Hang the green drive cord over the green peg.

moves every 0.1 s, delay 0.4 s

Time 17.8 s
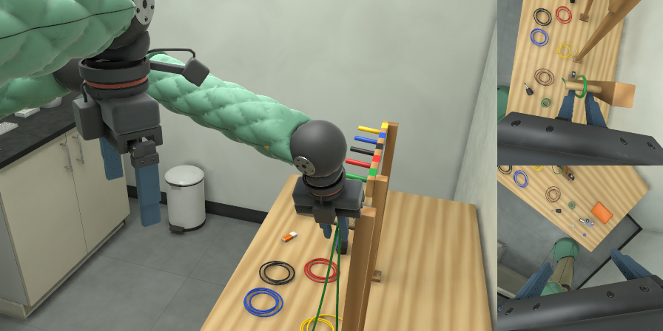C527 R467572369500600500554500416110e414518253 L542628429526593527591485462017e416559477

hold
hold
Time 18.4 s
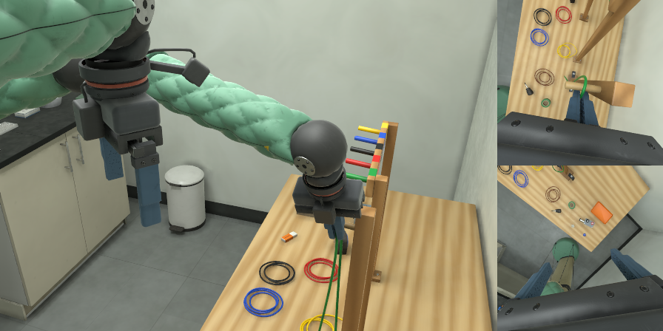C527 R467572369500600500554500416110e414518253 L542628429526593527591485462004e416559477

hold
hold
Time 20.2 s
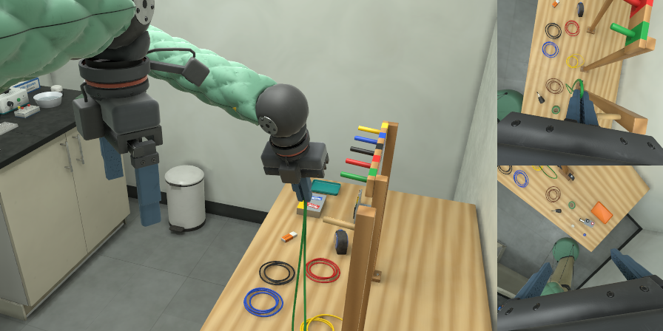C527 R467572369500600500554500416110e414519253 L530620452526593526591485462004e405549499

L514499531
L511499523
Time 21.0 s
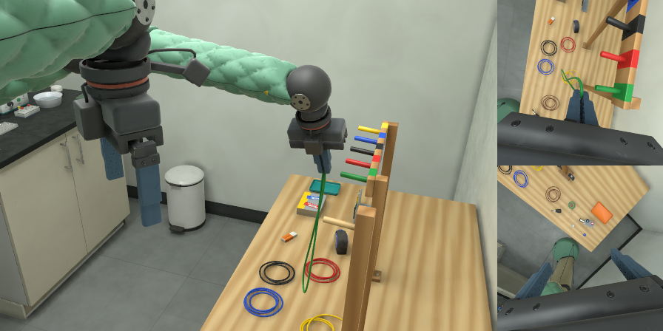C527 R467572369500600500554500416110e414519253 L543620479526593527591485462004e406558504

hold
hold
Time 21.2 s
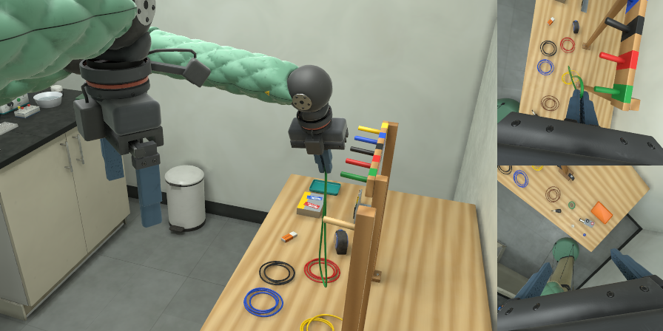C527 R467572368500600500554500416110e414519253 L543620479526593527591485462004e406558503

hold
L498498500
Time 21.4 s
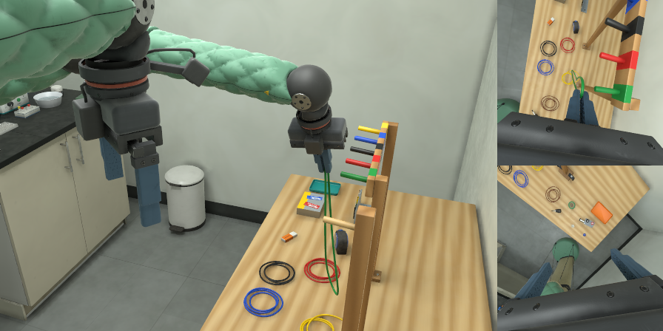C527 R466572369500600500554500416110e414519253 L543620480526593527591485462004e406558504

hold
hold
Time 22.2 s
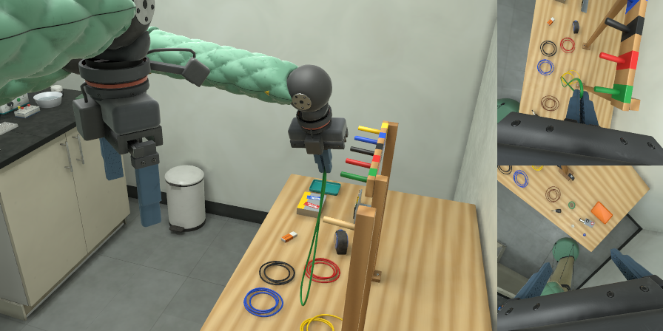C527 R467572369500600500554500416110e414519253 L543620479526593527591485462004e406558503

hold
hold
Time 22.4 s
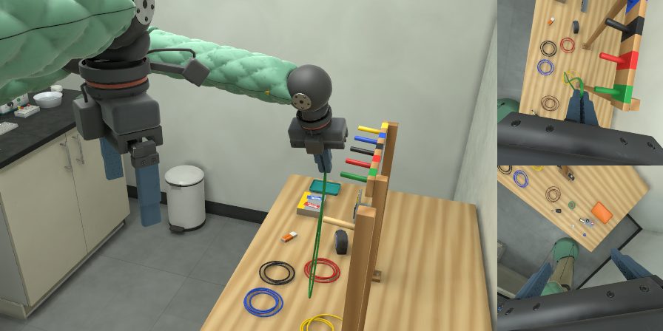C527 R467572369500600500554500416110e414519253 L543620480526593527591485462004e406558503

hold
hold
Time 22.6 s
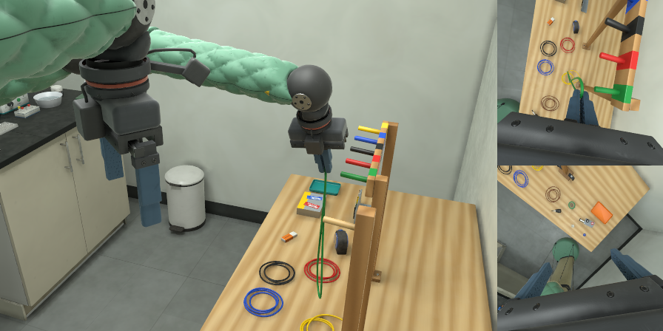C527 R467572369500600500554500416110e414519253 L543620479526593527591485462004e406558503

hold
hold
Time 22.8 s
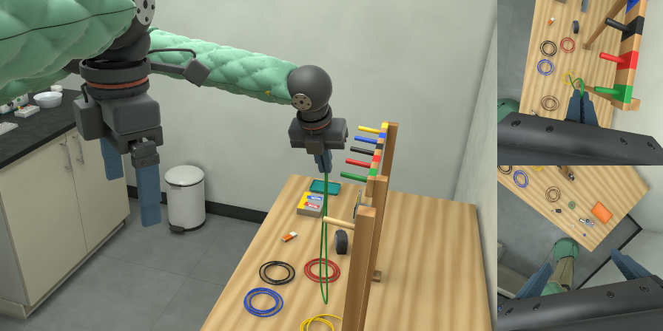C527 R467572369500600500554500416110e414519253 L543620479526593527591485462004e406558503

hold
hold
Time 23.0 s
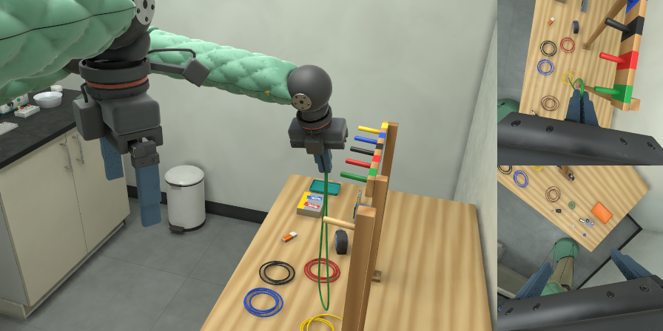C527 R467572369500600500554500416110e414519253 L543620479526593527591485462004e406558503

hold
hold
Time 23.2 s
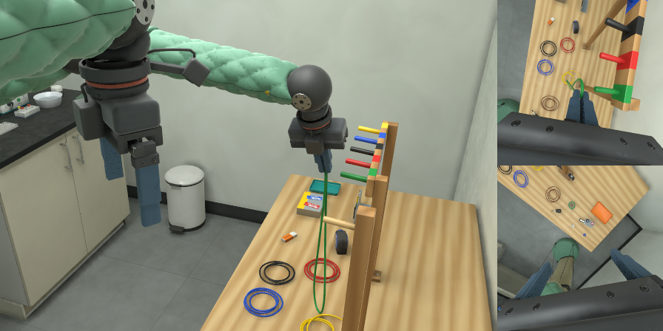C527 R467572369500600500554500416110e414519253 L543620479526593527591485462004e406558503

hold
hold
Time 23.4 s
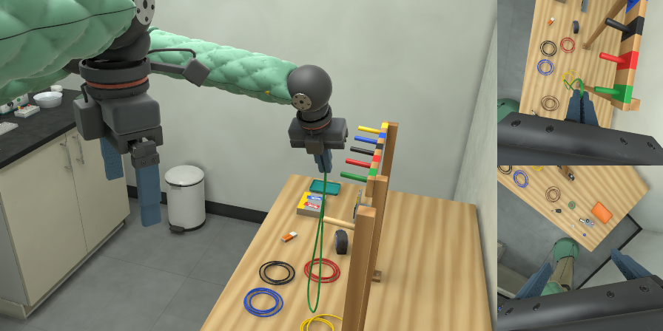C527 R467572369500600500554500416110e414519253 L543620479526593527591485462004e406558503

hold
hold
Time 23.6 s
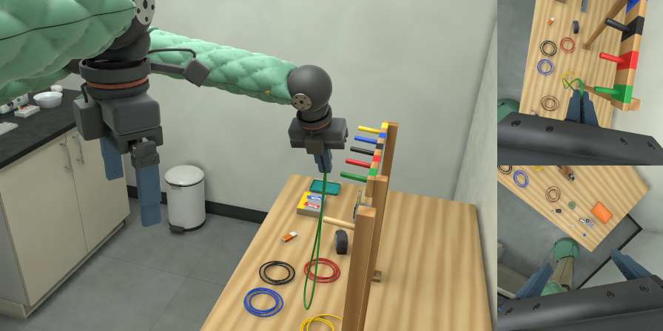C527 R467572369500600500554500416110e414519253 L543620479526593527591485462004e406558503

hold
hold
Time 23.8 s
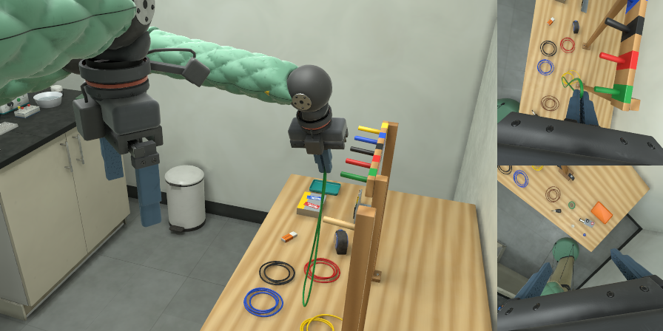C527 R467572369500600500554500416110e414519253 L543620479526593527591485462004e406558503

hold
hold
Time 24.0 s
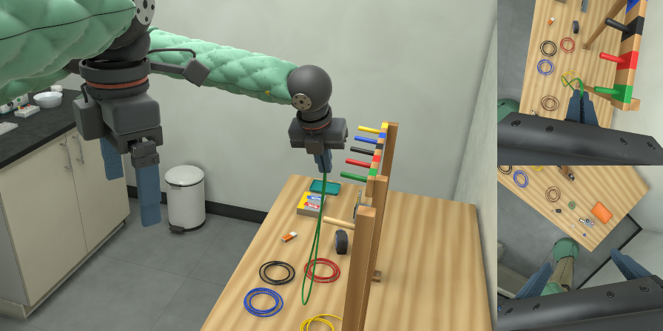C527 R467572369500600500554500416110e414519253 L543620479526593527591485462004e406558503

hold
hold
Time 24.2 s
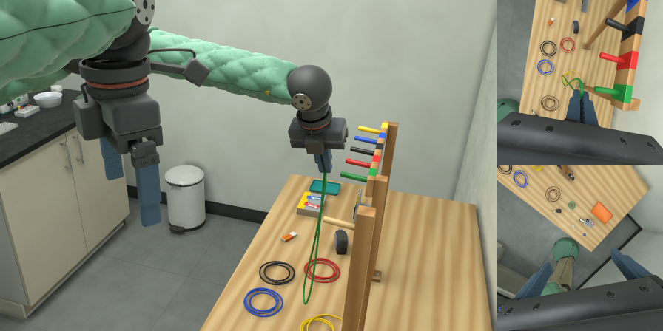C527 R467572369500600500554500416110e414519253 L543620479526593527591485462004e406558503

hold
hold
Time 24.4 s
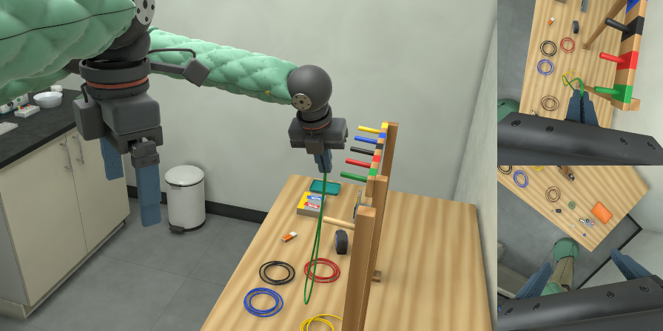C527 R467572369500600500554500416110e414519253 L543620479526593527591485462004e406558503

hold
hold
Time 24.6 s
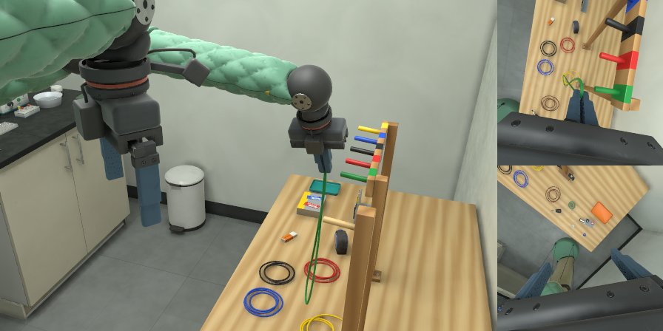C527 R467572369500600500554500416110e414519253 L543620479526593527591485462004e406558503

hold
hold
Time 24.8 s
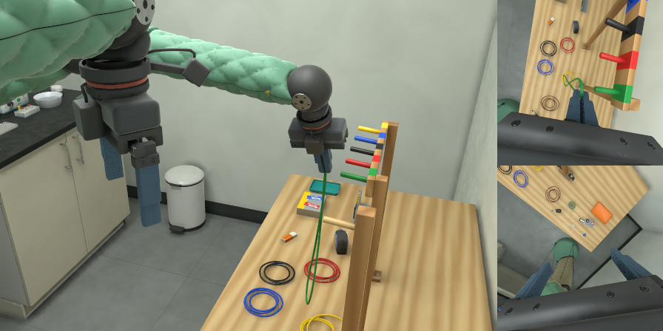C527 R467572369500600500554500416110e414519253 L543620479526593527591485462004e406558503

hold
hold
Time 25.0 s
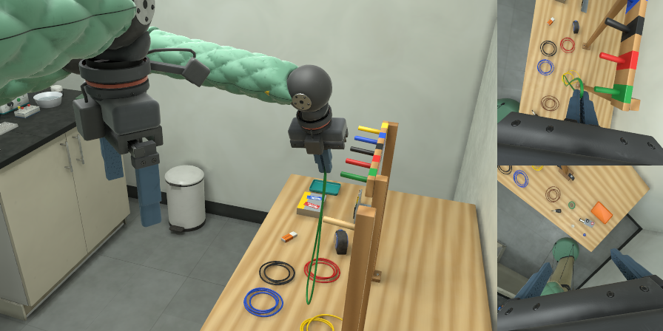C527 R467572369500600500554500416110e414519253 L543620479526593527591485462004e406558503

hold
hold
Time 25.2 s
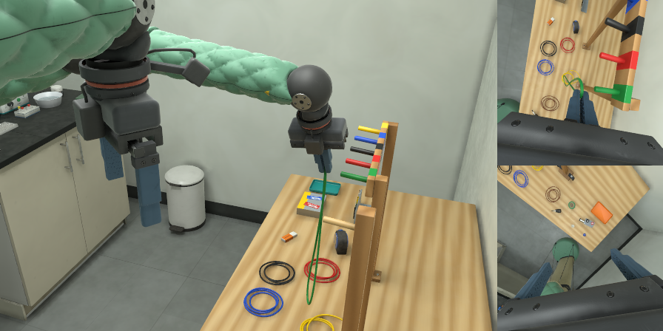C527 R467572369500600500554500416110e414519253 L543620479526593527591485462004e406558503

hold
hold
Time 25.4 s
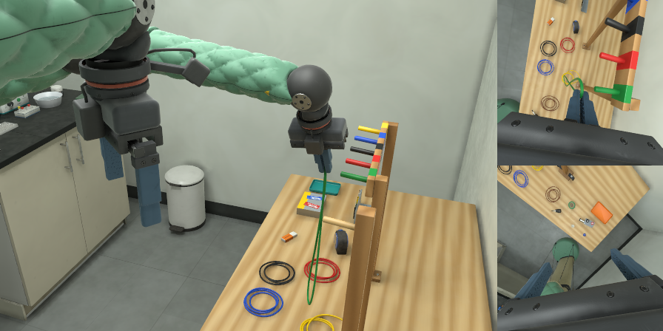C527 R467572369500600500554500416110e414519253 L543620479526593527591485462004e406558503

hold
hold
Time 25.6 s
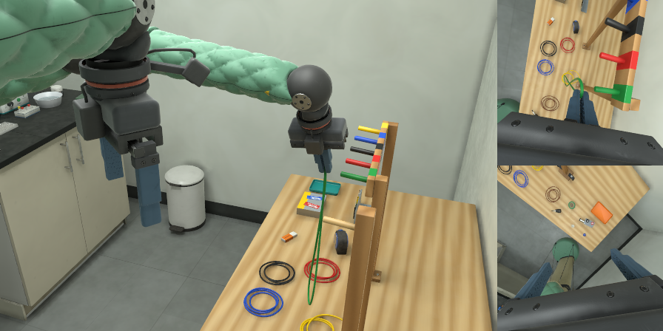C527 R467572369500600500554500416110e414519253 L543620479526593527591485462004e406558503

hold
hold
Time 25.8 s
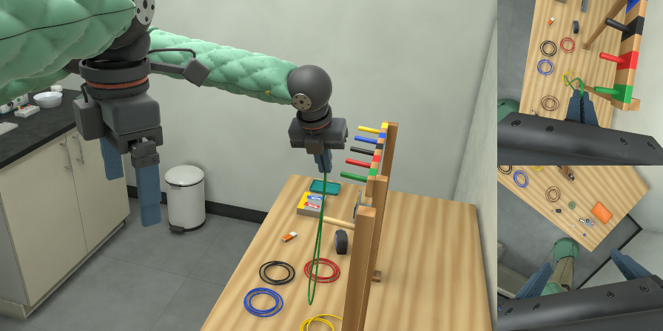C527 R467572369500600500554500416110e414519253 L543620479526593527591485462004e406558503

hold
hold
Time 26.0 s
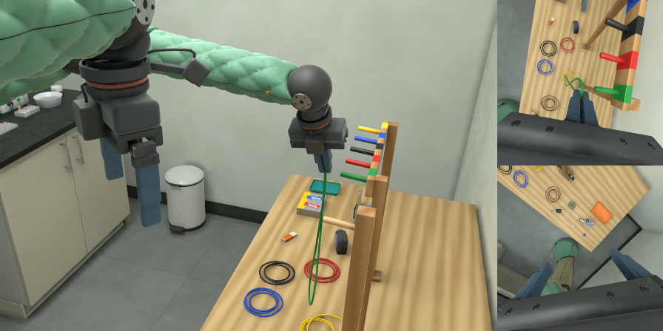C527 R467572369500600500554500416110e414519253 L543620479526593527591485462004e406558503

hold
L505498498
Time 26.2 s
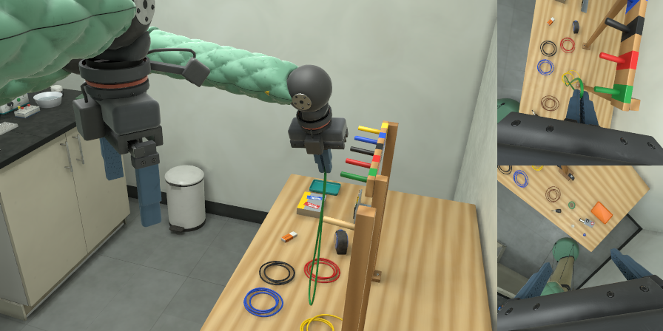C527 R467572369500600500554500416110e414519253 L543620479526593527591485462004e406558503

L513499495
L519501491
L522503490
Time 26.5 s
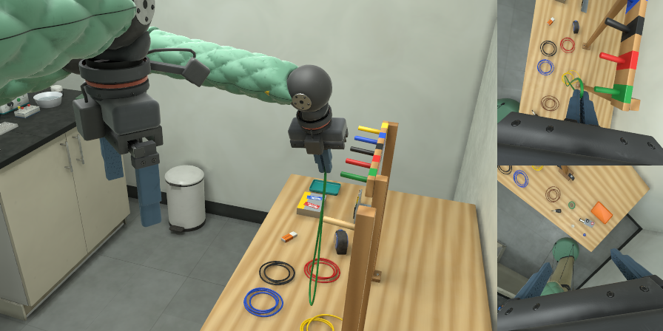C527 R467572369500600500554500416110e414519253 L543620479526593527591485462004e406558503

L521505490
L518508491
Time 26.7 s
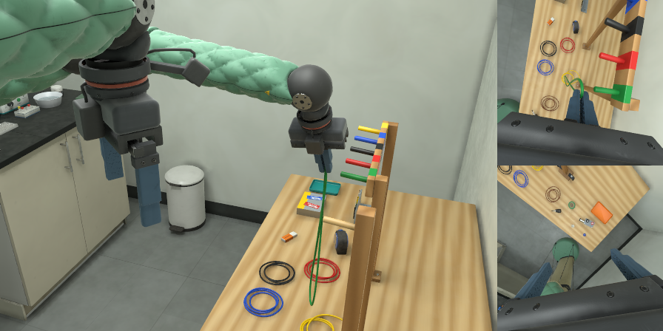C527 R466572369500600500554500416110e414519253 L544620479526593527591485462004e407558502

L511509495
L505511499
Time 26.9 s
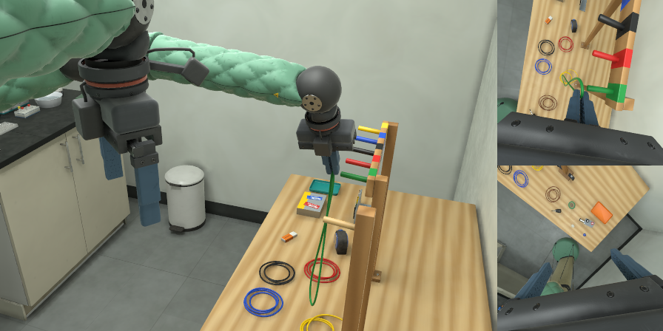C527 R466572369500600500554500416110e414519253 L548621478526593526591486462004e410561497

L500508503
L498505502
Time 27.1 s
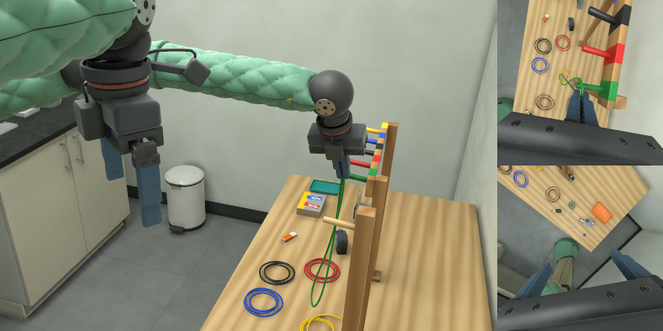C527 R467572368500600500554500416110e414519253 L553622475525593526591486462004e414565490

L498501501
hold
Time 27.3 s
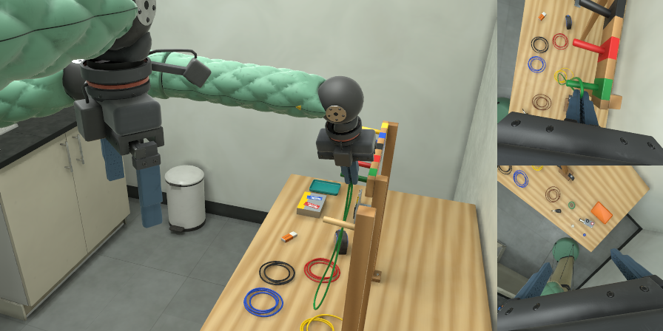C527 R467572368500600500554500416110e414519253 L557625473525593527591486462004e416569485

hold
hold
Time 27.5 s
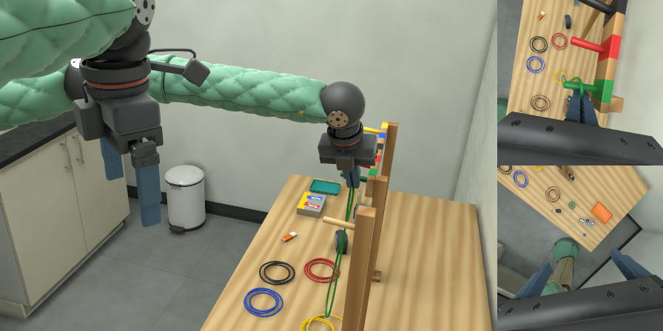C527 R467572369500600500554500416110e414518253 L558627474526593527591486462004e417570484

hold
hold
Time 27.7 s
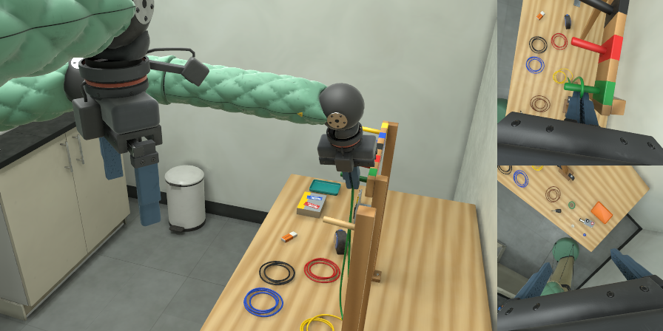C527 R466572369500600500554500416110e414519253 L558627474526593527591485462004e417571484

L496498502500500500513
L496498501
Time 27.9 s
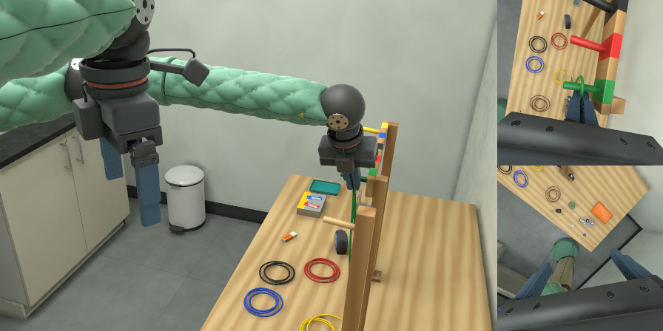C527 R467572368500600500554500416110e414519253 L558628474526593527591485462004e417571483

hold
hold
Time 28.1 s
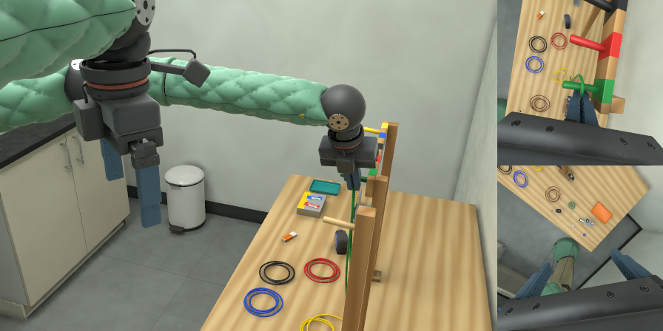C527 R467572368500600500554500416110e414519253 L558628474526593527591485462004e417571483

hold
L495493499
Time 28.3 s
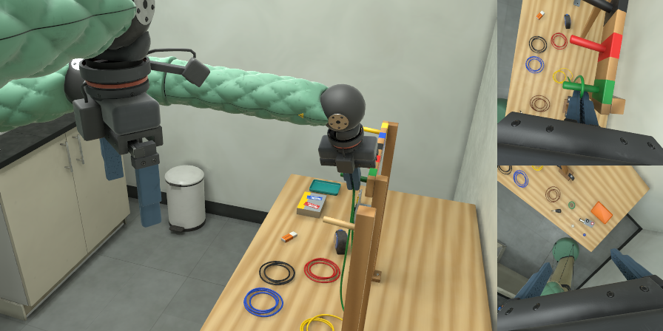C527 R467572369500600500554500416110e414519253 L558628474526593527591486462010e417571484

L493485497
L490474494
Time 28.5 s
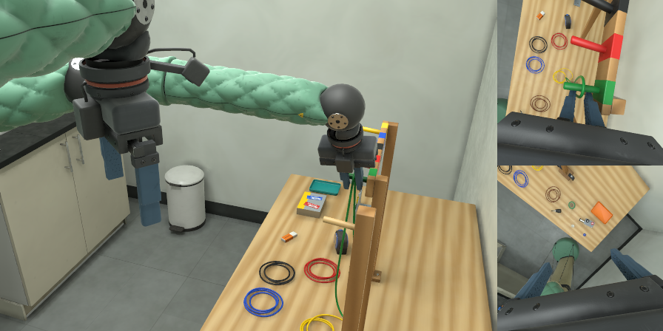C527 R467572369500600500554500416110e414519253 L558628474526593527591486462017e417571484

L487468492500500500540
R497498500 L479463493500500500540e495481498
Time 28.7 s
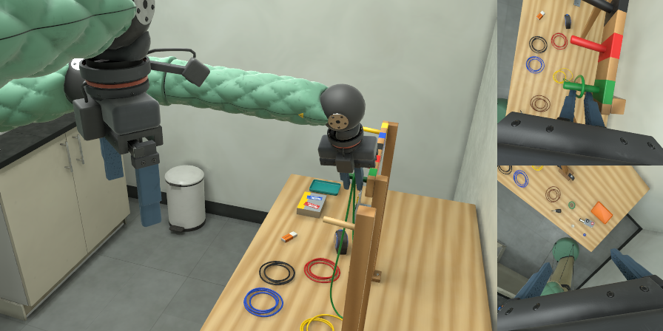C527 R467572369500600500554500416110e414519253 L558628474526593527591486462017e417571483

L471463496500500500540
L465462499500499500540
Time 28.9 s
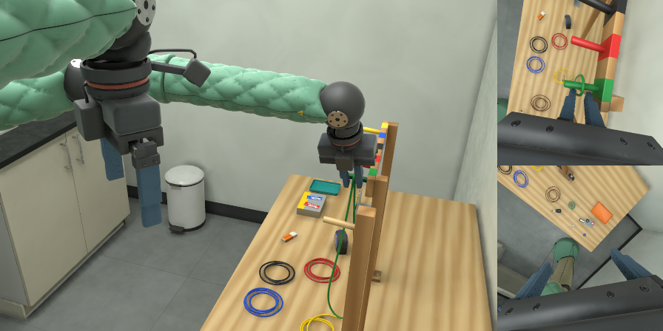C527 R467572368500600500554500416110e414519253 L557625473526593527591486462017e417569484

L463465500499500500540
L468471501499500500540
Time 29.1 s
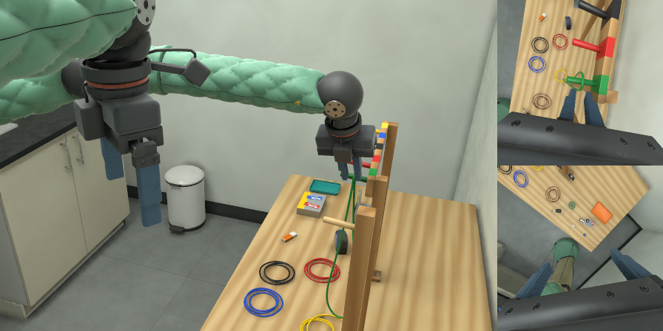C527 R467572369500600500554500416110e414519253 L555619472526593527591486462017e415565486

L476479502499500500524
L484488500
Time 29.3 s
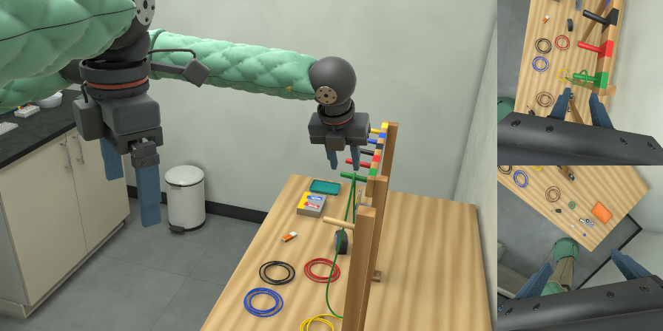C527 R467572368500600500554500416110e414519253 L550612471526593527591486462046e411557490

L491493500500500501500
L495496499
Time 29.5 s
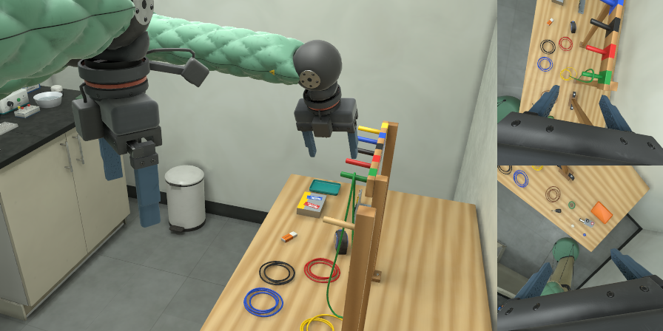C527 R466572368500600500554500416110e414519253 L543605470526593527591485462086e406550497

hold
hold
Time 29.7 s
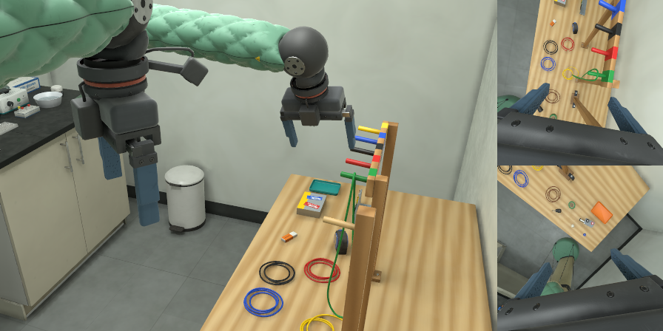C527 R466571369500600500554500416110e414519253 L538600471527593527591485462110e403545501

hold
L496498502
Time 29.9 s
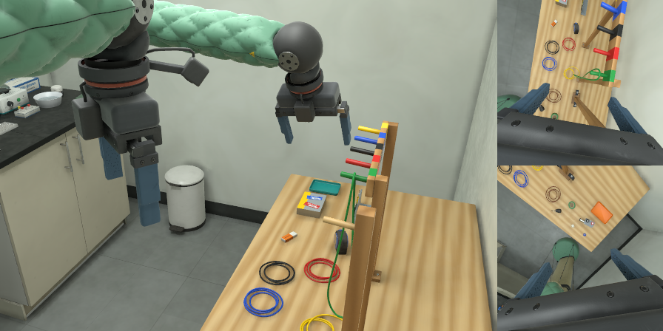C527 R466572369500600500554500416110e414519253 L536599471526593527591485462110e402544502

hold
hold
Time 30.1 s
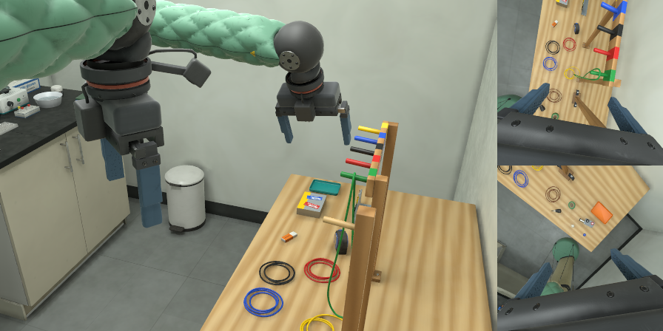C527 R467572368500600500554500416110e414519253 L536599470526593527591486462110e402544502

hold
hold
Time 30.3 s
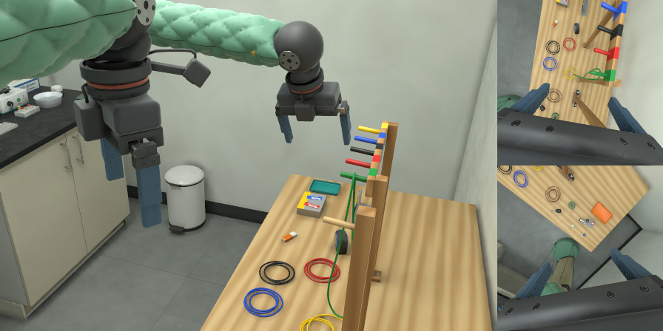C527 R467572368500600500554500416110e414519253 L536599470526593527591486462110e401544502

hold
hold
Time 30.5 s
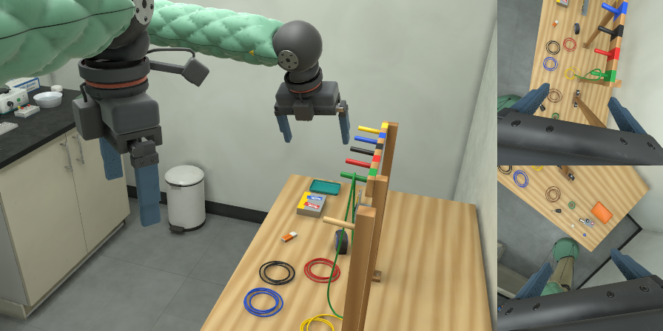C527 R466572369500600500554500416110e414519253 L535599471526593527591486462110e401544502

hold
hold
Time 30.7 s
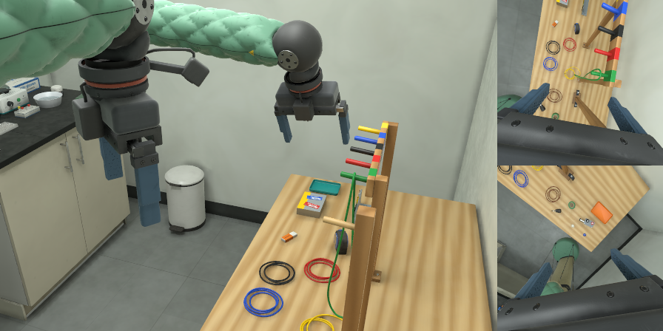C527 R466572369500600500554500416110e414519253 L536599471526593527591486462110e401544502

hold
L498498500
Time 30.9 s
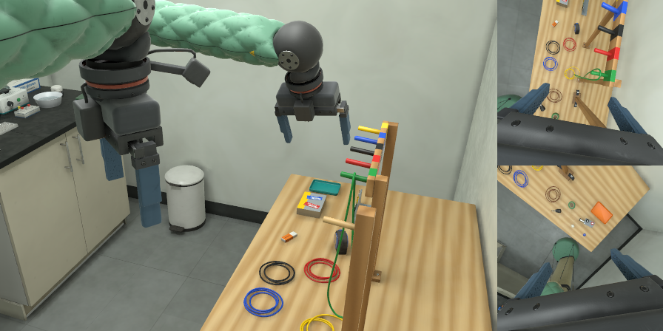C527 R467572368500600500554500416110e414519253 L536599471526593527591486462110e401544502

hold
hold
